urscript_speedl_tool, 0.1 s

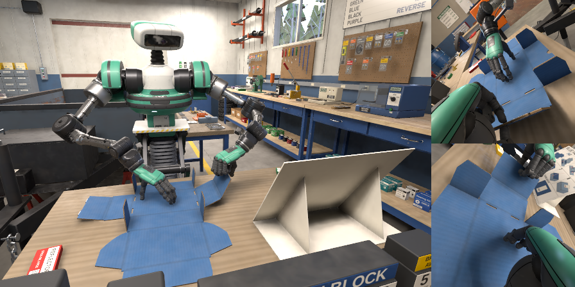R -213 437 768, 2 100 -1, 99 -2 -10, 96, tips 15 -9 123, 21 106 124, 4 111 125, -12 107 121, -28 103 103. L 20 378 807, -15 99 -5, 91 16 38, 1, tips 17 -29 105, 21 -45 103, 6 -43 70, -10 -40 62, -21 -39 56. Base. Camera 1252, 0 29 96, 100 0 0

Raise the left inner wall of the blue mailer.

speedl(in_tool([0.000, 0.000, 0.000, 0.00, 0.00, 0.00]), a=5) # right
rq_move(1) # right
set_thumb([0.000, 0.000, 0.000]) # right
set_index([0.000, 0.000, 0.000]) # right
set_middle([0.000, 0.000, 0.000]) # right
set_ring([0.000, 0.000, 0.000]) # right
set_little([0.000, 0.000, 0.000]) # right
speedl(in_tool([0.016, -0.066, -0.050, -0.07, -0.04, 0.00]), a=5) # left
rq_move(255) # left
set_thumb([-0.005, -0.018, -0.010]) # left
set_index([0.000, 0.000, 0.000]) # left
set_middle([0.001, 0.001, -0.016]) # left
set_ring([0.000, 0.001, -0.016]) # left
set_little([-0.004, -0.001, -0.016]) # left
set_base([0.000, 0.000, 0.00])
